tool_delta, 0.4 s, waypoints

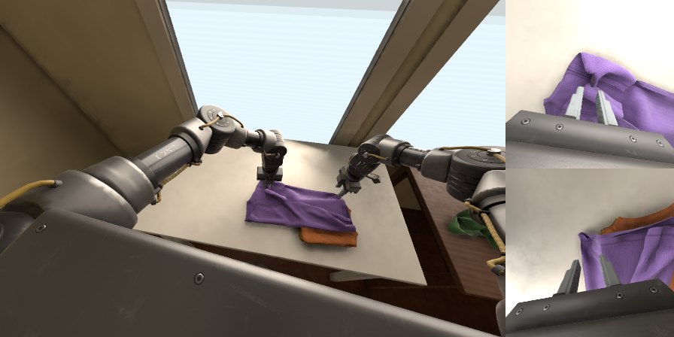R 404 696 375, 0 100 1, -6 1 -100, 36. L 74 722 418, 0 100 0, 100 0 -6, 24. Base. Head 14 54. Camera 787, 0 81 58, 100 0 0

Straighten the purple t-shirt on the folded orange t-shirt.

R508568474500500499500 L482503489500500500500 B500500500
